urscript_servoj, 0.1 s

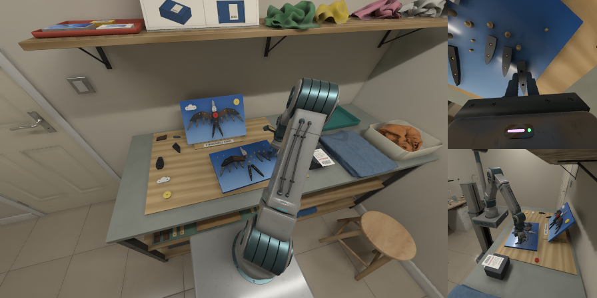R joints 38 40 4 101 -4 40 -73, 488 -300 883, 0 0 -100, 65 -76 -1, 16. Torso joints 532. Base. Head -14 47. Camera 1 130 1543, 66 -17 -73, -25 -97 0
servoj([0.6589, 0.6898, 0.0633, 1.7604, -0.0614, 0.6985, -1.2666])
rq_move(218)
set_torso([0.532])
set_base([0.000, 0.000, 0.0000])
set_head([-0.2528, 0.8214])

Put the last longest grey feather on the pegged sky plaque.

servoj([0.6577, 0.6927, 0.0629, 1.7590, -0.0612, 0.6970, -1.2650])
rq_move(255)
set_base([0.000, 0.000, -0.0005])
set_head([-0.2515, 0.8216])
